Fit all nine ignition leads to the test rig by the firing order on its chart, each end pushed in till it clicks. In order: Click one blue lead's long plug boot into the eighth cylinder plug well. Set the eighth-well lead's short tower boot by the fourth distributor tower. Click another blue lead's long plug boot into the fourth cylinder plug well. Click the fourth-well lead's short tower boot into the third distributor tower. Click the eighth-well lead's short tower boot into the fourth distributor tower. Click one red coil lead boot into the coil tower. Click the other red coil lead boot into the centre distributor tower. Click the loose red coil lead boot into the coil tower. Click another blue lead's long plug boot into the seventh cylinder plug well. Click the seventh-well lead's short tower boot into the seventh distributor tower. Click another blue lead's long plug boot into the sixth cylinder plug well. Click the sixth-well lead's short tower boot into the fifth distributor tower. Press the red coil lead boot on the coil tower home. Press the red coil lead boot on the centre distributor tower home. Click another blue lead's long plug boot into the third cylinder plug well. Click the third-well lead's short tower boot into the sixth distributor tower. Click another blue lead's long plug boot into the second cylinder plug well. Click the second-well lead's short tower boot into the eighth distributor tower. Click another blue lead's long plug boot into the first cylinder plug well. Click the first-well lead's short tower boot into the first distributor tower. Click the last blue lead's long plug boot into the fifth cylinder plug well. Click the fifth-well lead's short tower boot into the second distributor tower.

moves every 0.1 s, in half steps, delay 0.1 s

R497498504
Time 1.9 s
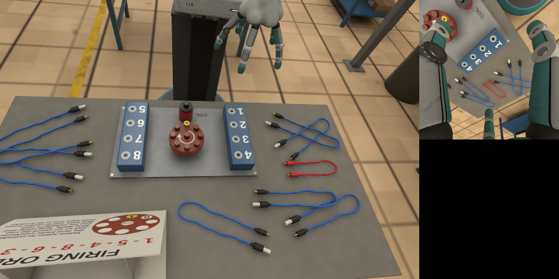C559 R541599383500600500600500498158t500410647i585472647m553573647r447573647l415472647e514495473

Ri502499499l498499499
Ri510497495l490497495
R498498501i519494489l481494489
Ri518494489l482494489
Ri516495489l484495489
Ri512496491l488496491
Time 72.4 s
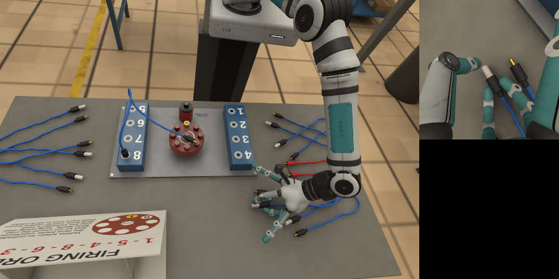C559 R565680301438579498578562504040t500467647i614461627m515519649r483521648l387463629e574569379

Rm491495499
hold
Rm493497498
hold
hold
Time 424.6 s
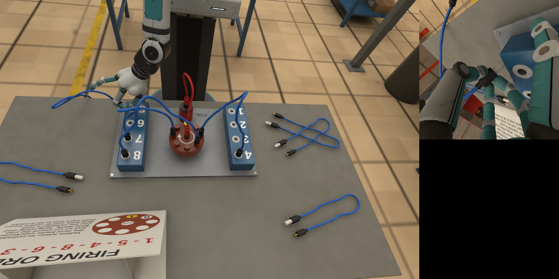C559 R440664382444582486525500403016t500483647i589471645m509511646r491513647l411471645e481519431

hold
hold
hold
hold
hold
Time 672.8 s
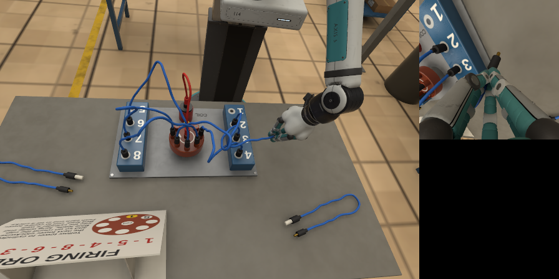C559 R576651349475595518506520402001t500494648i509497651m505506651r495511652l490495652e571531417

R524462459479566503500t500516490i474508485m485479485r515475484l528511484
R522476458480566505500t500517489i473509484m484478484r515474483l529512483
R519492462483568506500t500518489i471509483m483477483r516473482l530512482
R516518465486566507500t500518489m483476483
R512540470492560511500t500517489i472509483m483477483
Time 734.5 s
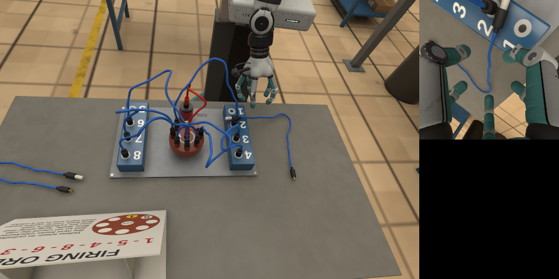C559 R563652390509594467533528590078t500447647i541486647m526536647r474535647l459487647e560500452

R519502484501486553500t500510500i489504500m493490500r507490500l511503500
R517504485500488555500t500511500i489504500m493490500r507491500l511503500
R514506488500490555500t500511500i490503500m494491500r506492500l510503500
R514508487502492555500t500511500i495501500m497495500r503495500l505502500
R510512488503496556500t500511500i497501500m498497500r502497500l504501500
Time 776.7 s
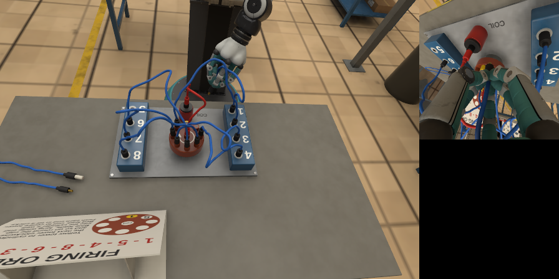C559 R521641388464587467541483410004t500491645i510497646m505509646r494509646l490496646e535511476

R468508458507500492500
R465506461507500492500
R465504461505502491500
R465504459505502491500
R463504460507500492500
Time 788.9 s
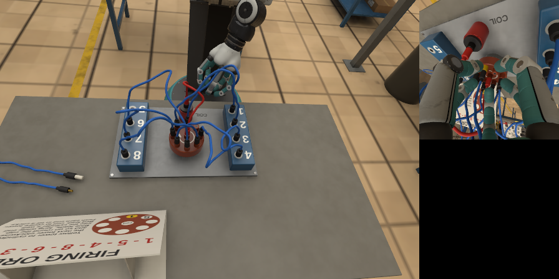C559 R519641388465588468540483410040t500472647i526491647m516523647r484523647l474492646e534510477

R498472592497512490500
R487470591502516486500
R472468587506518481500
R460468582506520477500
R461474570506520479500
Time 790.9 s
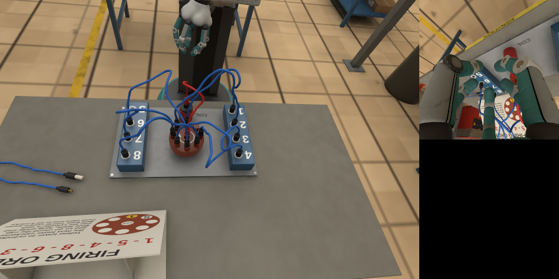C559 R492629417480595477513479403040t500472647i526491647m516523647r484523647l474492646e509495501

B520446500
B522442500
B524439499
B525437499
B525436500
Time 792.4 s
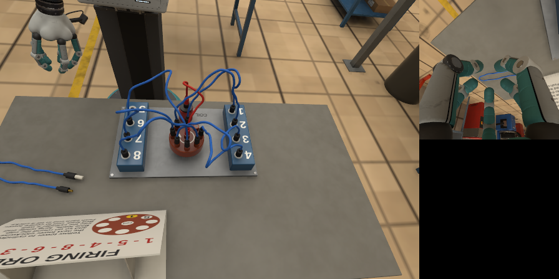C559 R398629383480595477513479403040t500472647i526491647m516523647r484523647l474492646e416495467

B508478500
B505486500
B503494500
hold
hold
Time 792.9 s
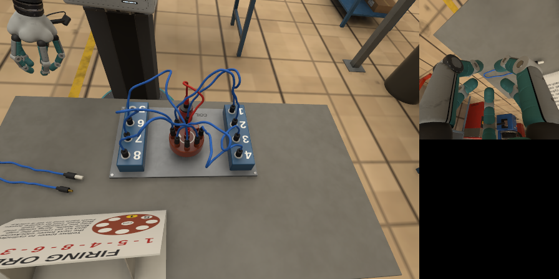C559 R392629380480595477513479403040t500472647i526491647m516523647r484523647l474492646e409495465

hold
hold
Ri501500500
Rt500494502i510497503m504505502r496505502l491497503
Rt500476505i530491506m515520505r486519505l471491507
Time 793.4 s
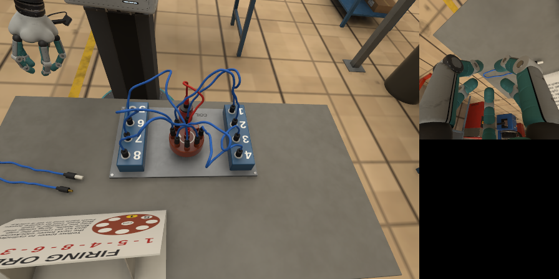C559 R392629380480595477513479403042t500471647i528490648m517524647r483524647l472491647e409495465

Rt500455504i565479495m524532504r475535504l436479497
Rt500451499i567479486m527537500r471540499l432478486
Rt500465495i554483478m523532495r478530495l450484481
Rt500481495m515521494r486519494l475492486
Rt500490497i514495489l488496491
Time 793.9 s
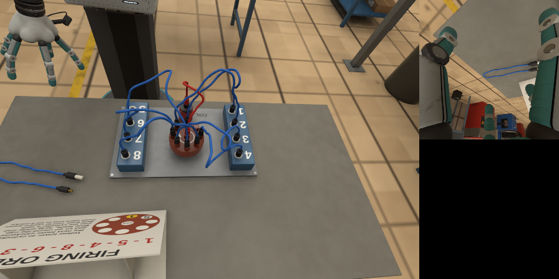C559 R392629380480595477513479403155t500414648i606466634m550569648r450569648l396467637e409495465

Rm503504498l491497492
Rl496498496
R498500501t500503500m500499500r501499500l495498495
R502510486501502497500t500507500m497496500r503496500
R507524465505504496500t500510500m495494500r505493500
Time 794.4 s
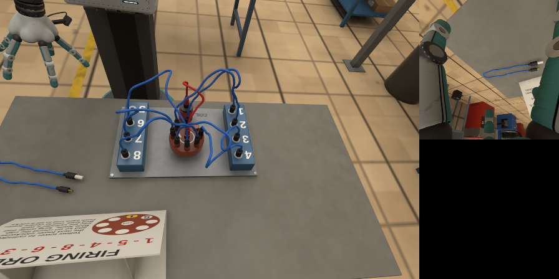C559 R392630379480595477512479403158t500412647i612463629m552571647r449571647l392465633e409496463

R512544443505508493500t500510500m494492500r506492500
R516558423507510492500t500510500m494492500r506492500
R520564414508512489500t500508500m494492500r506492500
R521566412508512489500t500506500m494491500r506491500
R519564413508510489500t500505500m494491500r506491500
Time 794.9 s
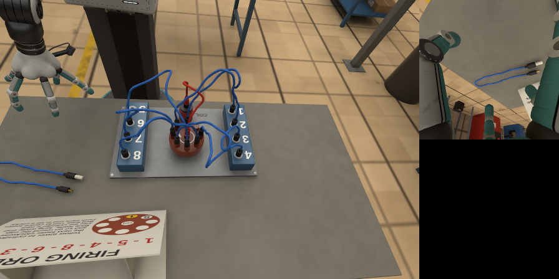C559 R398646358486598486501486401128t500427647i612463629m542558647r458558647l391465633e408509435

R519564413508510489500t500506500m494491500r506491500
R519566413506512490500t500507500m493491500r507491500
R519566413505512488500t500508500m493491500r507491500
R519564413507512488500t500508500m493491500r507490500
R519562415508510489500t500508500m493491500r507490500
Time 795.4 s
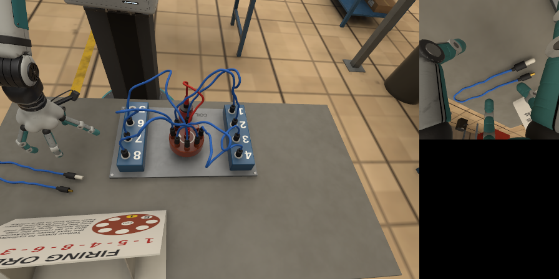C559 R404664333495600496489496401098t500438647i612463629m532545647r468544647l391465633e408533412

R517552429505508491500t500508500m493490500r507490500
R512538447501508493500t500508500m493490500r507491500
R506518471500504496500t500509500m493490500r507491500
Rt500510500m493490500r507491500
R498498501t500511500m493491500r507490500
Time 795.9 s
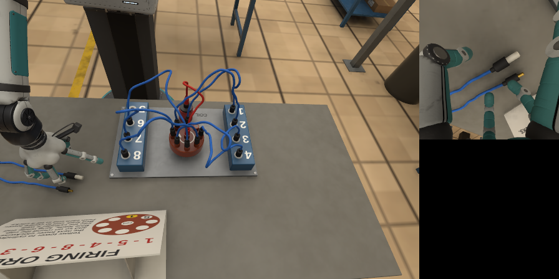C559 R407674321500600500484500401066t500451647i612463629m522530647r478530647l391465633e408550403

Rt500511500m493491500r507490500
Rt500511500m496495500
Rt500511500m496495500
Rt500511500m497496500r502496500
Rt500511500
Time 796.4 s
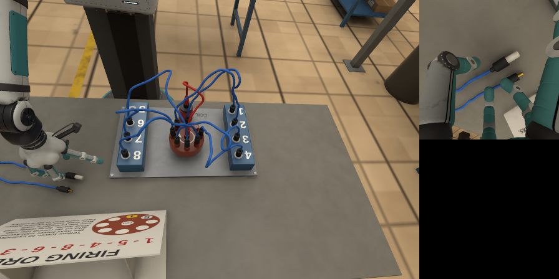C559 R407674321500600500484500401038t500469647i612463629m515521647r485520647l391465633e408550403

Rt500506500
Rt500502499m499498499r502498499
R504502498t500502499m500499499r501500499
R513514491t500502500
R522526487500502500500
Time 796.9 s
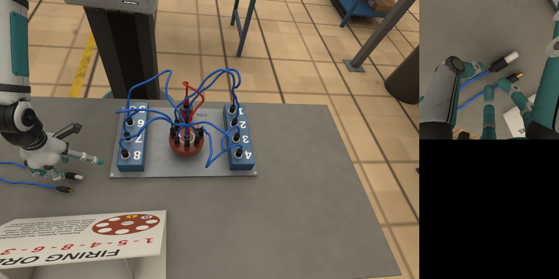C559 R408674320500600500484500401030t500476646i612463629m513518646r487518646l391465633e409550403

R520530490
R511528495
R504528498
R500522500
R499510503
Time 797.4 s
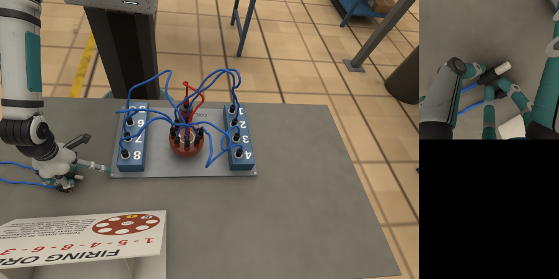C559 R412683318500600500483500401029t500477647i612463629m513518646r487519646l391465633e411559400

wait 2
Rt500500501
Rt500504500m498497500r502497500
Rt500507500m496494500r504494500
R498502501t500510500m494492500r506492500
Rt500505500m497496500r503496500
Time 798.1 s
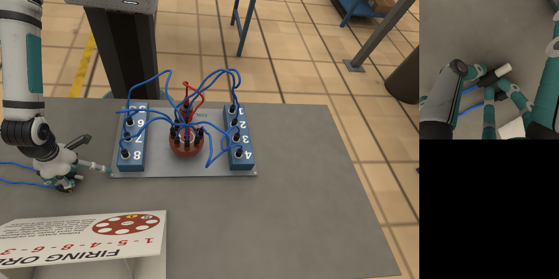C559 R412683318500600500483500401021t500482647i612463629m511515647r489515647l391465633e411559400

Rt500503498m499498498r501498498
Rt500507494i496501504m497495495r503495495l498500499
R499496503t500512493i494502505m494492494r505492494l502501501
R498484501t500512493i494502505l505502504
R498462501i494502505l506502505
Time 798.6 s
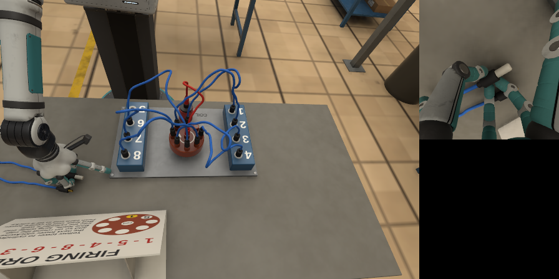C559 R412682318500600500483500401018t500484646i608465633m510514646r490514646l393465634e411558400

R497446504i494502505m496492496l506502505
R497440504i494502504l506502504
R499444503i494502504
R499462503t500510494i494502504m496491495r504492495l504501502
Ri494502504l505502503
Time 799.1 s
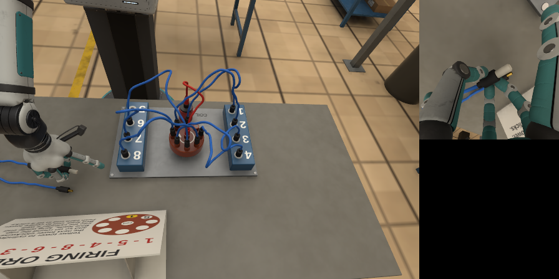C559 R412669318500600499483499401018t500484646i599467640m510514646r490515646l401468640e411549403

Ri494502504l506502504
R498498501
R499496503
R502494521500498504500
R504490545500496509500t500511494m496492496r503492496l500500499
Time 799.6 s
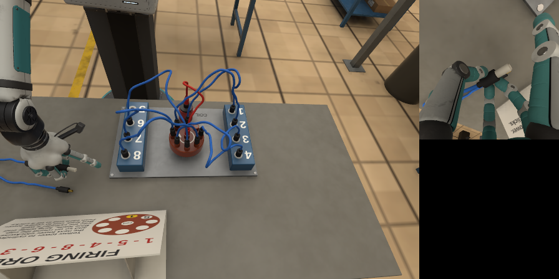C559 R412668319500600500483500401018t500484646i593469644m510514646r490514645l407470644e411547404

R508484565499494512500
R511482577499492512500l500500499
R511482581500492513500l503501501
R511482581500492513500
R511482581500492513500
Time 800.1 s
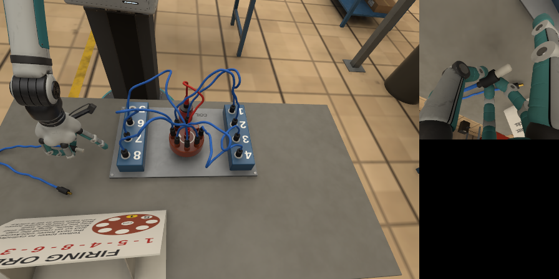C559 R414665338488599498490497401018t500484646i593470644m510514646r490514645l409471644e416530414

R514482582501492515500
R517482581502490517500
R521480579501488520500
R529480577502484526500
R537480575501480533500
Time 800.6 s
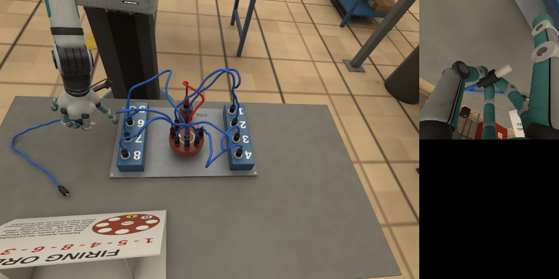C559 R418660357475597496499496400018t500484646i593470644m510514646r490514645l410471645e422520423

R541480571501478538500
R542480568499478538500m497491496
R540488563499480534500
R534500552499484530500
R524518535500490518500
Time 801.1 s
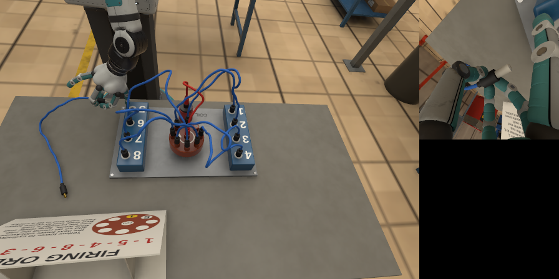C559 R430655377444582486522499402018t500484646i591471645m510514646r490514645l410471645e440517433

R513544522i503497498m495493495r505492495
R503564516i506495496
R495576512499500512500
R484570508
R497500495500500500500
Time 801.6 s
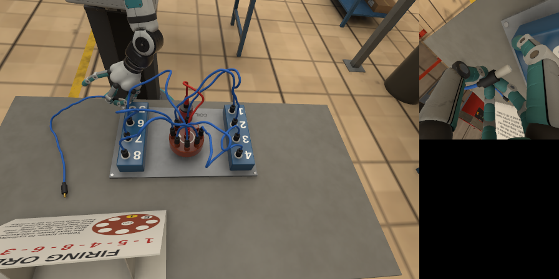C559 R438659381448584487525500403017t500484646i557477649m509514645r491514645l410471645e444519432

hold
hold
hold
hold
hold
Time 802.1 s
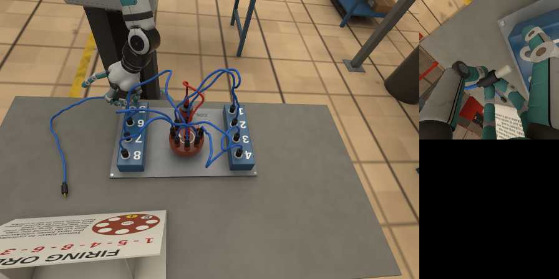C559 R438657379451586488524500403017t500484646i578474649m509514645r491514645l410471645e441517434

R493510504
R493508504
R493506504
R495504503
R495504503
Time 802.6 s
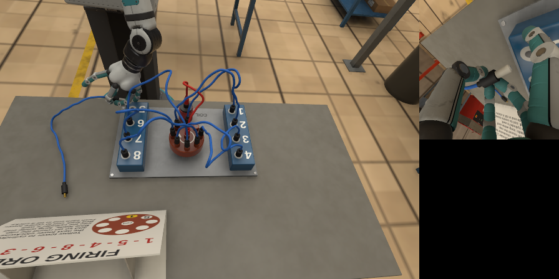C559 R438657380450585487524500403017t500484646i579475648m509514645r491514645l410471645e441517434

R496502502
R496502502
R496500500
hold
R495498507500500504500
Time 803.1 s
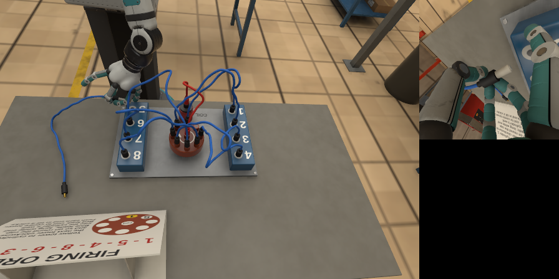C559 R437656379448585487524500403017t500484646i582474648m509514645r491514645l410471645e442517434

R492496515499500507500
R491500518497500508500
R490506516497500508500
R489516510497500508500
R489522505497500508500
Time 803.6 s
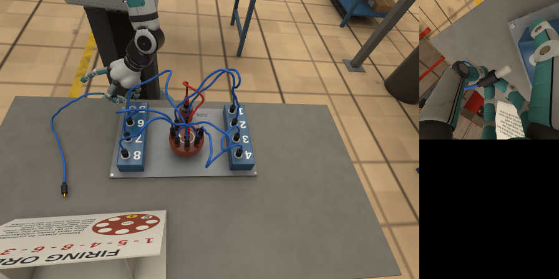C559 R435658383443581485525500403017t500484646i588471645m509514645r491514645l410471645e444518434

R492524502497500508500
R494524501498500505500
R496524500499500503500
R496524497
R497520499
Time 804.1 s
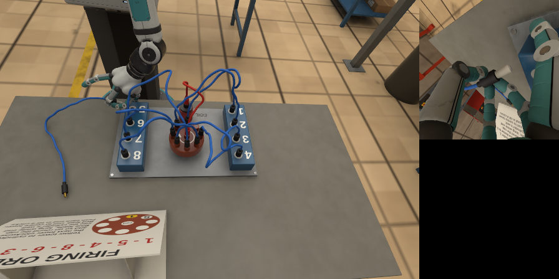C559 R434665382439578484525500403017t500484646i588471645m509514645r491514645l410471645e447524429

hold
hold
hold
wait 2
R500498500
hold
